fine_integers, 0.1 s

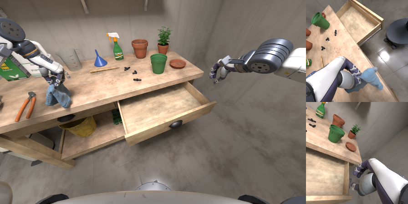R 568 -308 312, 21 1 -98, 98 4 21, 22, tips 15 28 124, 24 65 125, 6 65 125, -10 40 66, -22 40 59. L 541 490 296, -15 38 -91, -38 83 41, 0, tips 14 -38 125, 24 -50 126, 6 -51 126, -10 -43 56, -22 -41 51. Base. Camera 130 1 606, 69 0 -73, 0 -100 0
56788,-30816,31240,20739,21499,2285,2178,1491,2828,12444,2361,6498,12534,613,6514,12533,-977,4020,6594,-2172,3955,5909,54097,49047,29625,6299,-29422,-6289,0,1447,-3766,12533,2384,-5050,12558,631,-5099,12625,-1049,-4335,5560,-2192,-4140,5068,0,0,0

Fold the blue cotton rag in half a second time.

56843,-30811,31235,20755,21477,2311,2190,1479,2831,12458,2358,6448,12589,610,6543,12539,-979,4026,6549,-2140,3970,5864,55150,46553,27173,6014,-28779,-7990,56,1580,-5474,11951,2214,-4466,12326,541,-4334,12239,-1072,-4305,5547,-2114,-4050,5143,3,-2,4
